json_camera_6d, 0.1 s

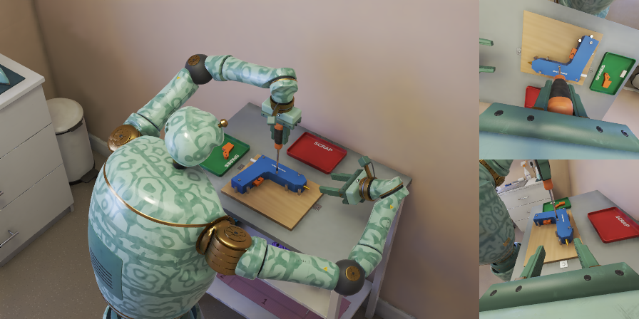R 268 71 1914, -74 -9 67, 59 -56 58, 56. L 121 -67 1934, 0 71 70, -81 -41 42, 29. Base. Camera 1514, 0 -71 -70
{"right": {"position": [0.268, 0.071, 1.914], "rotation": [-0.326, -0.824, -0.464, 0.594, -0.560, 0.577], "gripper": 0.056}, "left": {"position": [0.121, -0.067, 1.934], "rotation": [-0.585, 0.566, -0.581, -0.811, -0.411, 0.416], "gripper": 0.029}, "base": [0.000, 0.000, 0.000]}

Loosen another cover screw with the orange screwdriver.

{"right": {"position": [0.268, 0.071, 1.914], "rotation": [-0.326, -0.823, -0.464, 0.594, -0.561, 0.577], "gripper": 0.056}, "left": {"position": [0.122, -0.066, 1.933], "rotation": [-0.908, 0.295, -0.296, -0.418, -0.635, 0.650], "gripper": 0.000}, "base": [0.000, 0.000, 0.000]}
